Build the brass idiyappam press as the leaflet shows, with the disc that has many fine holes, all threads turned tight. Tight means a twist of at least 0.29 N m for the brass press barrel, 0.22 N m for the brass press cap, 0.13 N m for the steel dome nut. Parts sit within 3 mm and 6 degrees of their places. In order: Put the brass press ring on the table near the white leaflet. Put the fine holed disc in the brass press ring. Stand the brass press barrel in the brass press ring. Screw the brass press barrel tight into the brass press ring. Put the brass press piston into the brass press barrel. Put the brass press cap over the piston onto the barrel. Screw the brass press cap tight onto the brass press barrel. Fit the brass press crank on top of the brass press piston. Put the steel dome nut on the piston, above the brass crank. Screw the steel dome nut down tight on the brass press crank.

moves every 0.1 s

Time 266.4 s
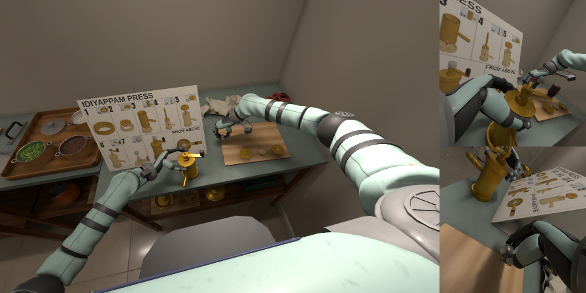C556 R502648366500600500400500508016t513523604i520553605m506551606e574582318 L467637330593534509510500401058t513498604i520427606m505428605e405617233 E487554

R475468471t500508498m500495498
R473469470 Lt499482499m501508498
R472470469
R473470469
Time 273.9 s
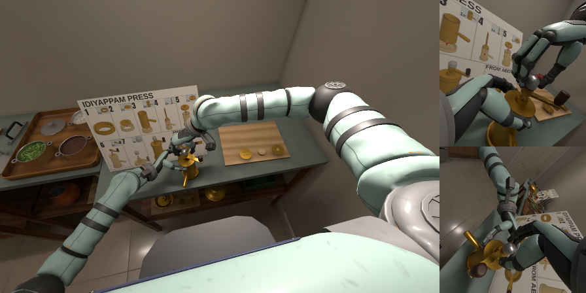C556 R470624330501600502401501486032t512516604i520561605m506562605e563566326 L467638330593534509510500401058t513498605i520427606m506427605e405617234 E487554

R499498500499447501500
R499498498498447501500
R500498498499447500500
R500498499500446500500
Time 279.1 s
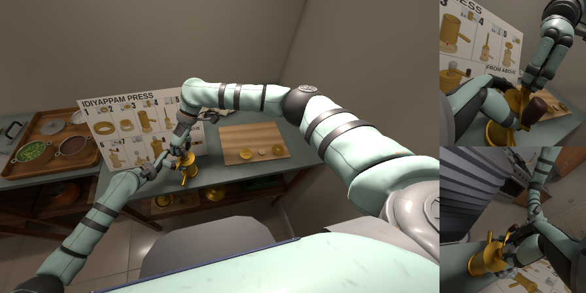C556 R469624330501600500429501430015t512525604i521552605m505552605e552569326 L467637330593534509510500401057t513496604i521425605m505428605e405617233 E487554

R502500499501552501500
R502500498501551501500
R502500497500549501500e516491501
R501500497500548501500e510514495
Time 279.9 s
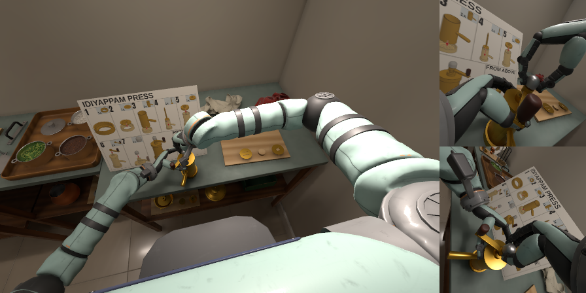C556 R469624330500600499431501572015t513525604i520552605m505552605e559574324 L467638330593534509510500401057t513496604i520425605m505428605e405617234 E487554

R500499499502553500500
R500499498502549499500
R501498498501540499500
R501498498502527500500
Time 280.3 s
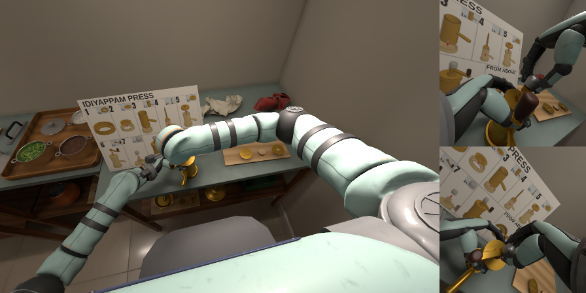C556 R470624330500600499497501600015t513524604i520552605m505551605e545580320 L467638330593534509510500401057t513496604i520425605m505428605e405617234 E487554

R501498499502513499500
hold
R502498499500500500500
hold
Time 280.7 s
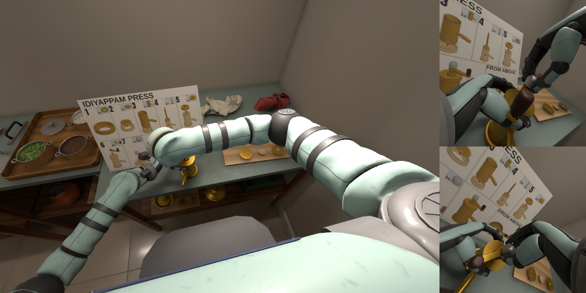C556 R470624330501600500508500600015t513524604i520552605m505551605e541581320 L467638330593534509510500401057t513496604i520426605m505428605e405617234 E487554

Rt501506498i500497499m500498499
Rt500501500i500499500m500499500
Rt500499500i500501500m500501500
R501499499t500499500i500502500m500502500
Rt500498500i500502500m500503500
Rt500498500i500503500m500503500
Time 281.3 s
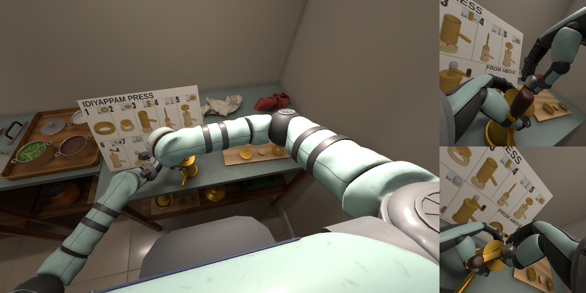C556 R469624330501600500508500600019t513522604i520554605m505554605e541581320 L467638330593534509510500401057t513496604i520426605m505428605e405617234 E487554

Rt500494500i500507500m500507500
Rt500496500m500507500
hold
Ri500502500
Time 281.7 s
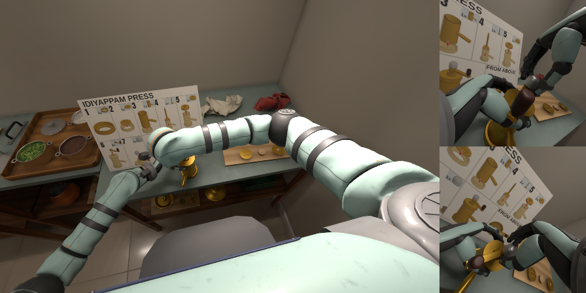C556 R469624330501600500508500600030t513518604i520561605m505561605e541581320 L467638330593534509510500401057t513496604i520426605m505428605e405617234 E487554

R501498499500495500500
R501498499500484500500
R502499499500471500500e524495507
R503499499500458501500m501500500
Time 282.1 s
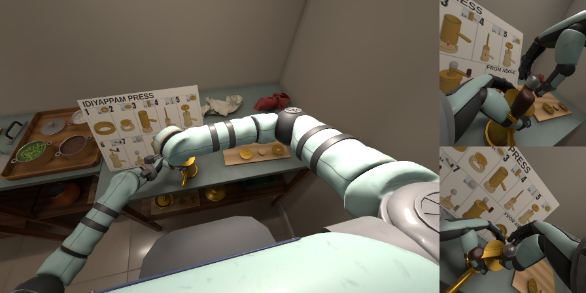C556 R470624330501600500484500599031t513517604i520561605m505561605e547580321 L468638330593534509510500401057t513496604i520426605m505428605e405617234 E487554

R502498499500450501500
R502498499500447500500
R501498499499446500500
R501498499499446501500
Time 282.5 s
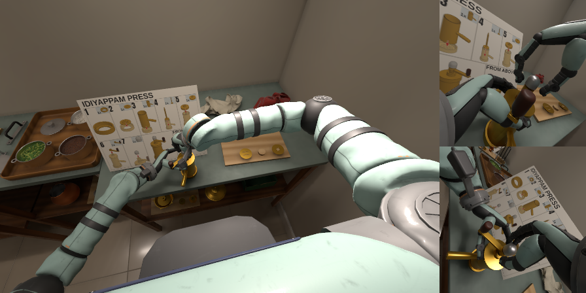C556 R469624329502600500418501558031t513517604i520561605m506561605e562573324 L467637330593534509510500401057t513496604i520426605m505429605e405617234 E487554

R501498500499447501500
R501498500499449501500
R501497501499450501500
R500497500499448501500
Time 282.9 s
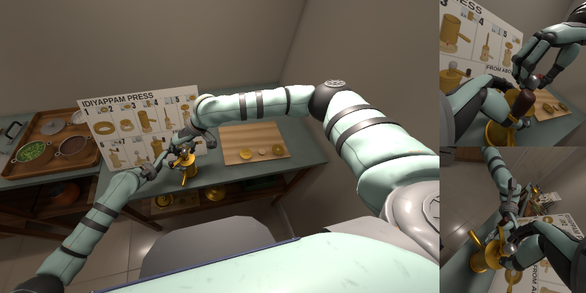C556 R470624330501600501402501483031t513517604i520561605m506561605e563566326 L467637330593534509510500401057t513496605i520426605m505429605e405617234 E487554

R499497499499447501500
R500498498499447501500
R501498498500447500500
R500498499500446500500
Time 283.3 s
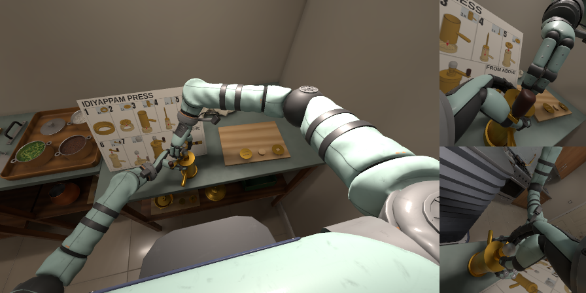C556 R470624330499600500445499417031t513517604i520561605m506561605e547569325 L467637330593534509510500401057t513496605i520426605m505429605e405617233 E487554

R500498499500446500500
R501498498501447500500
R502498499502447499500
R502498499502447499500
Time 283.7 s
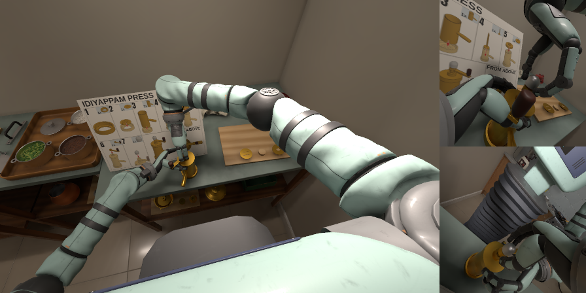C556 R470624330499600499523499403031t513517604i520561605m506561605e524566319 L468637330593534509510500401057t513496605i520426605m505429605e405617233 E487554

R502498499502446499500
R502498499502446500500e472488486
R502498500501447500500e482484493
R502498500501447499500e492486498
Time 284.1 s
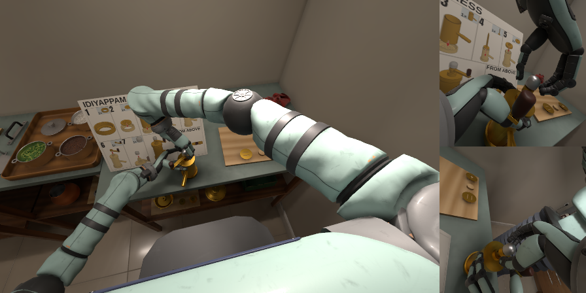C556 R470624330499600499587500451031t513517604i520561605m506561605e513562314 L468638330593534509510500401057t513497605i520426605m505429605e406617234 E487554

R502499499501447499500e502492503
R502498499501447500500e509494508
R502499499500447500500
R502499499500447500500
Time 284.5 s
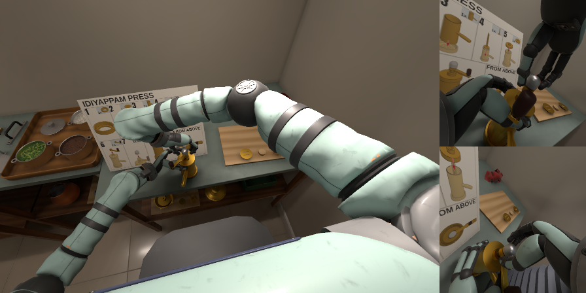C556 R470624330501600499595500531031t513517604i520561605m506561605e517559317 L468637330593534509510500401057t513497605i520426605m506429605e406617234 E487554

R501498499500451500500
R501499499500460500500
R502499499500472501500
R502499499500486501500
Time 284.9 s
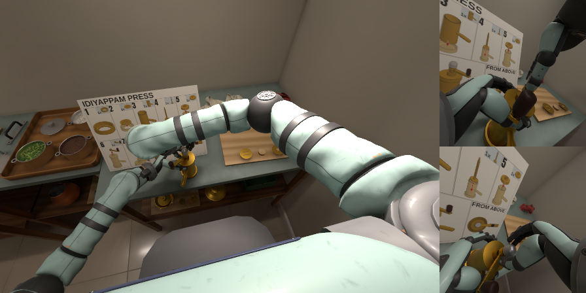C556 R469624330500600500560500580031t513517604i520561605m506561605e528569320 L468637330593534509510500401057t513497605i520426605m506429605e405617234 E487554

hold
hold
Ri500499500m500499500
R501498499t500504500i500495500m500496500
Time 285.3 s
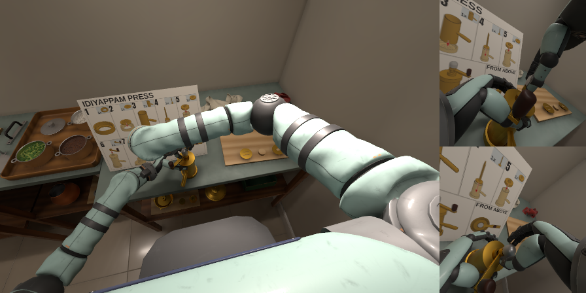C556 R470624330500600500557500582031t513517604i520561605m506561605e529570320 L468637330593534509510500401057t513497605i520426605m506429605e405617234 E487554

hold
Rt500504500i500495500m500496500
Rt500503500i500495500m500496500
Rt500503500i500495500m500496500
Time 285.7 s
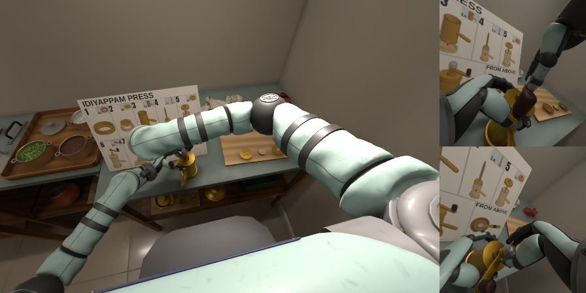C556 R469624330500600500557500582022t513522604i520555605m506556605e529570320 L468637330593534509510500401057t513497605i520426605m506429605e405617234 E487554

Rt500503500i500495500m500496500
Rt500504500i500495500m500495500
Rt500499500i500494500m499500500
Rt500503499i499498499m499499499
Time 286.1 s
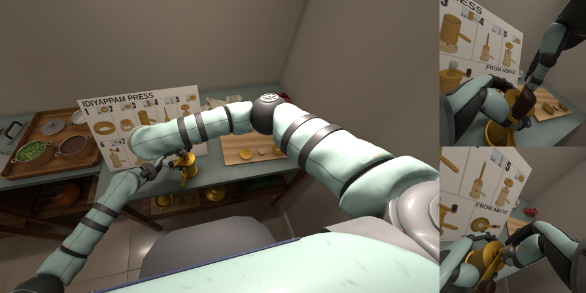C556 R469624330500600500557500582017t513522605i521550606m506553605e529570320 L468637330593534509510500401057t513497605i520426605m506429605e405617234 E487554

Rt500508498i499498498m500498498
Rt501510498m500496499 Lt502484500i497512500m500506500
Rt501507498i499497499m500497499
R502499499500509500500i499496499
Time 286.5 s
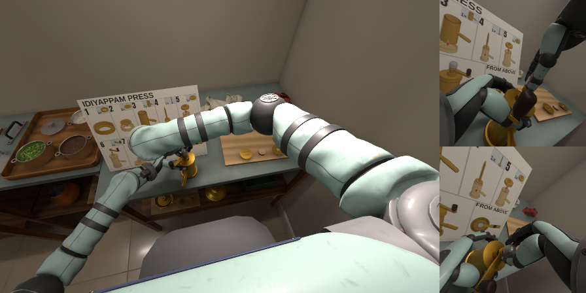C556 R469624330500600500557500582016t513524604i520551605m505553605e529570320 L468637330593534509510500401057t514497605i520426606m505429605e405617234 E487554

R502499499500521500500
R501499499500534500500t500507499
R501499499500546500500
R501498499500552500500t501508499i499495499m500496499
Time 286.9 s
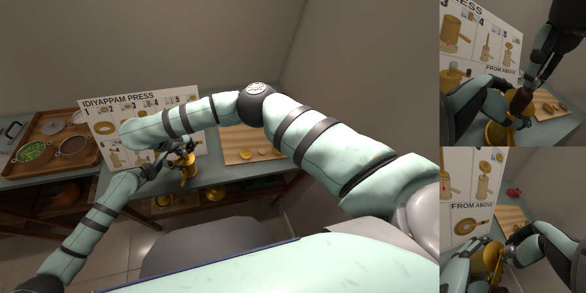C556 R470624330500600500590500544015t512524604i520551605m505553605e519561318 L467637330593534509510500400057t514497605i519426606m505429606e405617234 E487554

R502498500500553500500t502509498 Lt500484499m501506499
R502499499500553500500t502510497m500495498
R502499499500553500500
R502498499500552500500i499494498e498508496
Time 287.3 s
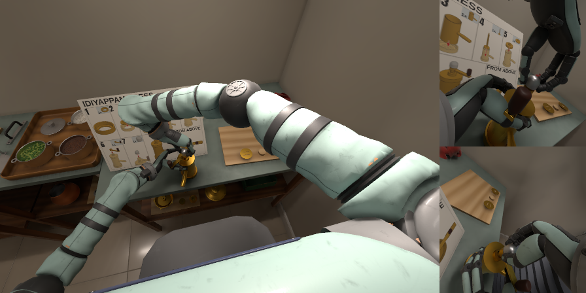C556 R470624330500600500593500464015t512525604i520551606m505554605e511557314 L468637330593534509510500401057t513497604i519426606m505429605e406617234 E487554

R502498499500552501500t502509498e508513504
R502499499500552501500e520516510
R502499499500552500500e530517514
R503499499500553500500e540518517
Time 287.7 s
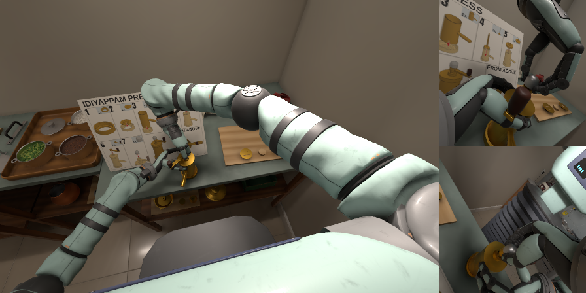C556 R469624330500600500539500408015t512525604i520551605m505553605e520563318 L468638330593534509510500401057t513497604i519426606m505429605e405617234 E487554

R503499499500553500500
R502499499500553500500
R502499499500553501500
R502499499500552501500
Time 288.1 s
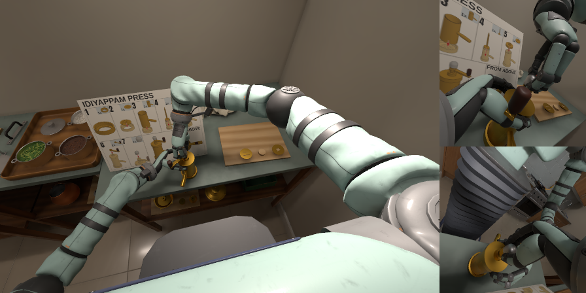C556 R469624330500600500459500409015t512525604i520551605m505553605e542569324 L467638330593534509510500401057t513496604i519426606m505429605e405617233 E487554

R502499499500552501500
R502499499501553500500
R502500499501553500500
R502500499501551501500 Lt499484499i499512499
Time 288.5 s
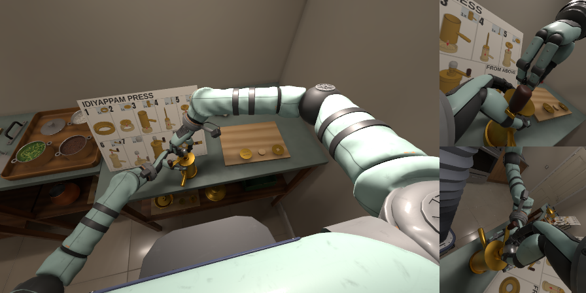C556 R469624330501600500405501468015t513525604i520551606m505553605e560567326 L467638330593534509510500401057t513496604i519425606m505428605e405617234 E487554

R502500498500548501500e515494500
R501500498500548500500e507515495
R501500499501551500500
R501499500502553500500t503510497
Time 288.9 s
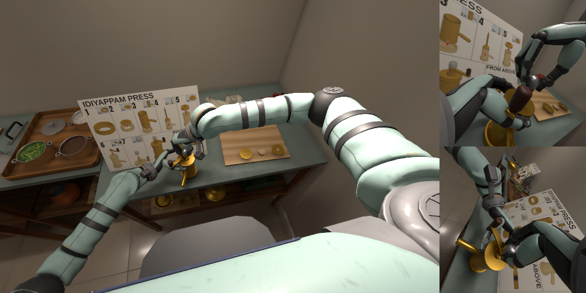C556 R469625330501600499409501542015t513524604i520551605m505553604e564570325 L467638330593534509510500400057t513496604i520426605m505428605e405617234 E487554

R501499500502554500500
R501499499501554500500
R501499499501553499500
R500499499502547499500
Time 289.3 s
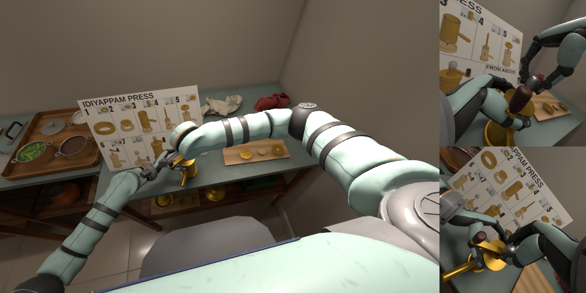C556 R470625330500600498470501595015t514524604i520551605m505552604e551579322 L468638330593534509510500400057t513496604i520426605m505429605e405617234 E487554

R500499498502537499500
R501499498501524499500
R502499499501510499500
R502498499501502499500t500510497m500497499
